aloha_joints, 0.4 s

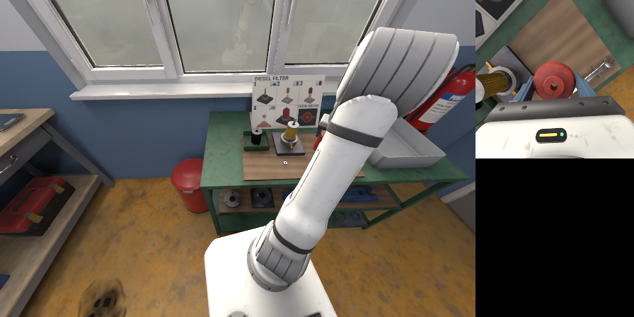R joints 47 19 108 0 34 1, 440 -405 145, 22 -24 -94, -74 -67 0, 76. Torso joints 432. Camera -1 131 640, 63 -16 -76, -24 -97 0
[0.816, 0.325, 1.891, -0.007, 0.591, 0.020, 0.69, 0.432]

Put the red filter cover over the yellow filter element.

[0.712, 0.240, 1.752, -0.008, 0.815, 0.020, 0.60, 0.432]
